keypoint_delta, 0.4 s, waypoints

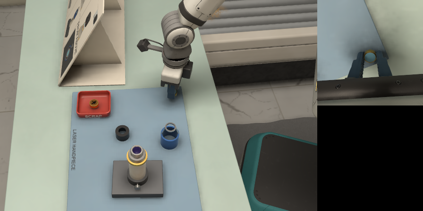R 62 850 705, 0 100 0, 25 0 97, 23. Camera 880, 2 79 61, 100 -3 0

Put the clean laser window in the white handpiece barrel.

R463403388506499522494499478
